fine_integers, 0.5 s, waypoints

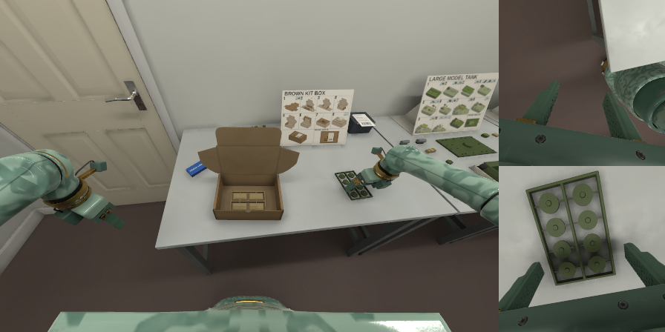R 520 -456 834, 17 3 -99, 16 -99 0, 109. L 326 387 954, 0 0 -100, -34 -94 0, 60. Base. Head 0 49. Camera 135 0 1399, 66 0 -75, 0 -100 0
51953,-45605,83404,-31076,-2563,-2635,10892,32562,38740,95422,-30919,5502,-30,5992,0,0,0,22,8492

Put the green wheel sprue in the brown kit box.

51814,-45043,81881,-31096,-2429,-2625,10492,32565,38760,95415,-30919,5502,-30,5992,-1,12,0,29,8492
